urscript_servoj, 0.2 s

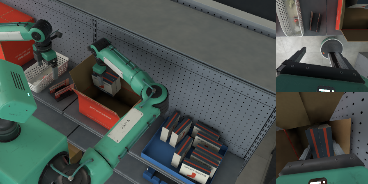R joints 103 10 -95 83 93 -85 -16, 634 46 193, 19 0 -98, 98 -2 19, 67. L joints 104 54 -77 122 110 -106 60, 445 234 275, 0 0 -100, -20 -98 0, 110. Torso joints 654. Base. Camera -235 -583 1182, 63 32 -71, 53 -84 9
servoj([1.8061, 0.1791, -1.6663, 1.4486, 1.6236, -1.4843, -0.2810]) # right
rq_move(100) # right
servoj([1.8185, 0.9457, -1.3460, 2.1351, 1.9225, -1.8454, 1.0514]) # left
rq_move(0) # left
set_torso([0.654])
set_base([0.000, 0.000, 0.0000])

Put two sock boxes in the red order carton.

servoj([1.7773, 0.1843, -1.7088, 1.4770, 1.5760, -1.4248, -0.2542]) # right
rq_move(109) # right
servoj([1.8174, 0.9464, -1.3467, 2.1361, 1.9212, -1.8445, 1.0512]) # left
set_base([0.000, 0.000, -0.0003])
